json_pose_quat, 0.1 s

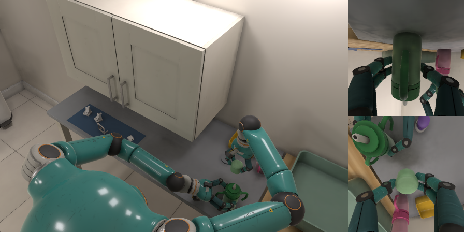R 535 -253 128, 0 0 -100, 38 92 0, 37, tips 0 -27 144, 12 27 146, -12 27 146. L 433 -279 61, 43 -84 -33, 89 46 1, 50, tips 0 35 145, 12 -33 146, -12 -31 146. Base. Camera -194 -353 1063, 63 34 -70, 51 -86 3
{"right": {"position": [0.535, -0.253, 0.128], "rotation": [0.000, -0.196, -0.981, 0.000], "gripper": 0.037, "thumb": [0.000, -0.027, 0.144], "index": [0.012, 0.027, 0.146], "middle": [-0.012, 0.027, 0.146]}, "left": {"position": [0.433, -0.279, 0.061], "rotation": [0.495, 0.428, 0.695, -0.297], "gripper": 0.050, "thumb": [0.000, 0.035, 0.145], "index": [0.012, -0.033, 0.146], "middle": [-0.012, -0.031, 0.146]}, "base": [0.000, 0.000, 0.000]}

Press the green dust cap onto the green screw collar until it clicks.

{"right": {"position": [0.504, -0.260, 0.169], "rotation": [0.003, -0.183, -0.983, 0.000], "gripper": 0.022, "thumb": [0.000, 0.000, 0.133], "index": [0.012, 0.004, 0.139], "middle": [-0.012, 0.003, 0.139]}, "left": {"gripper": 0.035, "thumb": [0.000, 0.004, 0.135], "index": [0.012, -0.008, 0.139], "middle": [-0.012, -0.008, 0.140]}}
